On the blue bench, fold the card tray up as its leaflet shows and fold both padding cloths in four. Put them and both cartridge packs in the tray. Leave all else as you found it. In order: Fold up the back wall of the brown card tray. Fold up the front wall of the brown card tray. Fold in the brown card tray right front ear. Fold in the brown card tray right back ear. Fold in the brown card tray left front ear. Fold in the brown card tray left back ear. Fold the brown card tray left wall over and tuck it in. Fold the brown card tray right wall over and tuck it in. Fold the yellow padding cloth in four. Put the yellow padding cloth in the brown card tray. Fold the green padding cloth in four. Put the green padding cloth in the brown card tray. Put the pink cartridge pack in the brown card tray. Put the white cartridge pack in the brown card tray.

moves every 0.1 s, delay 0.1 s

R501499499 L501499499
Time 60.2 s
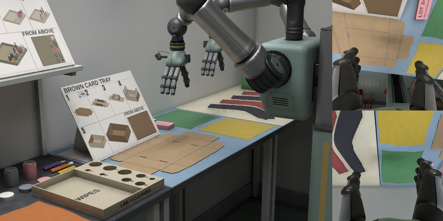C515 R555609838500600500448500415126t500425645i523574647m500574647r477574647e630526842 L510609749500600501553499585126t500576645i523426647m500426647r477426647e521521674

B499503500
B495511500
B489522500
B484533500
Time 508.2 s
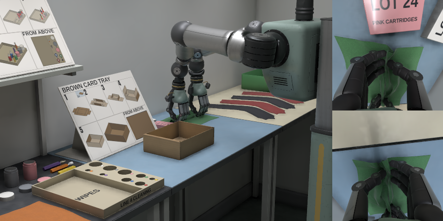C515 R536662851503600498579496439009t500487643i523514646m500514646r477514647e600564825 L510662820495600504421493561000t500505639i523490643m500488645r477491643e517557749

L500501500495500494500t500502502i500498502m500503500r500498502
Rt500493503 L501501500496500494500t500504503i500497502m500501501r500497502
Rt500493503 Lt500505503i500497502r500497502
R501502499500500500500
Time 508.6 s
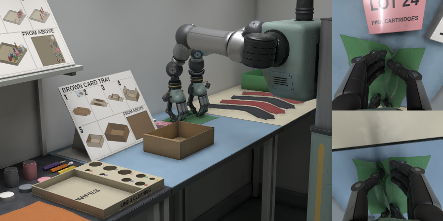C515 R536662851503600498579496439012t500485644i523514647m500514646r477514647e600563826 L510662821503600498421504561001t500507641i523489645m500488645r477490645e522560754

Lt500504502
Rt500493502 Li500498501m500499501r500498501
Lt500504502
R502503499t500498501i500499500m500499500r500499500
Rm500501500 L500501500t500505502i500498501m500498501r500498501
R503502498t500504499i500498499m500499500r500498499 Lm500499501
Rt500509497i500496498m500496499r500495498 L500501500t500505502i500499501
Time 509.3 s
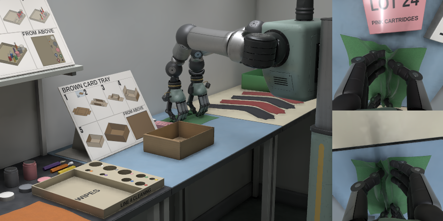C515 R536662851502600498579497439013t500484645i523514647m500514646r477514647e600563826 L510662821503600498421504561004t500510643i523488646m500488646r477488646e522560754

R503502498t500513495i500494498m500494498r500493498 L500501500t500503502i500501501m500501501r500500501
R503501498 L499501500t500500501i500501500m500501500r500501500
Rt500507497i500495499m500496499r500496499 Lt500495498i500504498m500504498r500504498
R502499498t500505498m500496499r500497499 L500501500t500490496i500507497m500507497r500507497
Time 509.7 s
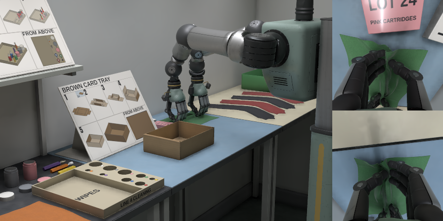C515 R537662850503600498579496439000t500493642i523509645m500511645r477508645e601563827 L509661821503600497421504561006t500511644i523487647m500488647r477488647e522560754

R502499498t500505498
Ri500498500m500495499 Lr500504499
Rt500505498
Li500501500
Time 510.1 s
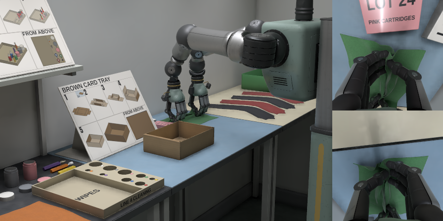C515 R537662850503600498579496439000t500494642i523505644m500511646r477506644e601563827 L509662821503600497421504561000t500507642i523494644m500489646r477494644e523561755

hold
Rt500504498r500499500
Rt500504499
R501500499t500503499i500501500m500496499 Lt500495498m500505499
hold
Rt500502500i500501501r500500501 Li500499501
Rt500501500r500501501 Lt500496499
Ri500501501m500497500 Lr500500501
Rt500500501 Lt500497499
Rt500499501m500498500r500501501 Lt500498499m500504499r500499501
Rt500498501i500501501 Lt500499499i500499500
R501501499 Lt500500501i500499501m500503500r500499501
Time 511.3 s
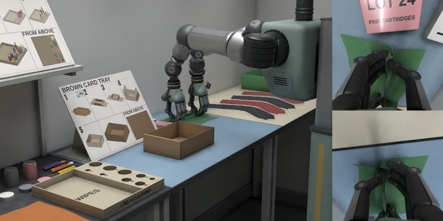C515 R537662850503600498579496439000t500493643i523507646m500511647r477507646e601563827 L509662821503600498421504561000t500507643i523493645m500489646r477494645e523561755

R501500499 L500500499t500501501i500498501r500498501
R502497499t500498501r500501500 L500497499m500502500
R502494499 L501493499500500501500
R501491499i500501500 L501490499501500501500
